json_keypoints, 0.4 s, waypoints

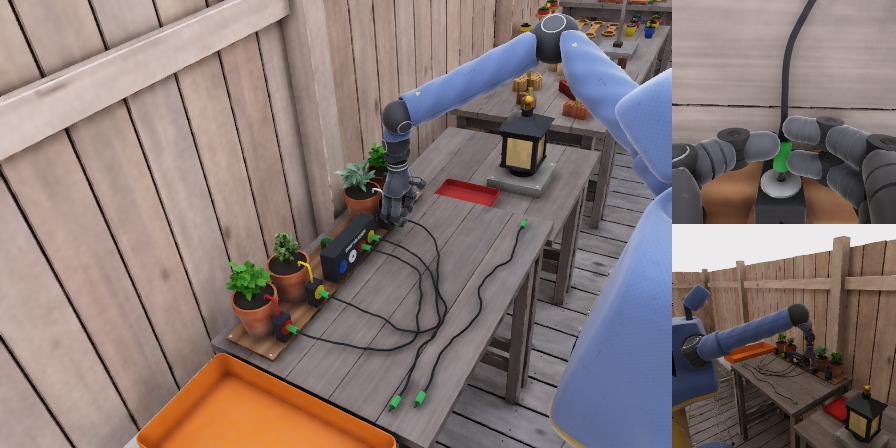R 828 -181 903, -1 0 -100, -17 99 0, 3, tips 0 -15 159, 15 8 162, -15 13 160. Base. Camera -112 859 1913, 63 -52 -58, -70 -71 -12
{"arm": {"points": [828.6, -181.1, 1022.6, 829.7, -192.6, 902.6, 825.7, -169.6, 902.6], "thumb": [0.0, -15.0, 158.6], "index": [15.2, 8.3, 161.7], "middle": [-15.2, 13.3, 159.9]}, "base": [0.0, 0.0, 0.000]}

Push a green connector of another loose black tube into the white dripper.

{"arm": {"points": [834.6, -180.4, 1023.5, 835.5, -190.2, 903.5, 832.1, -170.5, 903.5], "thumb": [0.0, 10.0, 140.7], "index": [15.2, -14.7, 145.8], "middle": [-15.2, -6.7, 147.9]}, "base": [-0.1, 0.0, 0.000]}
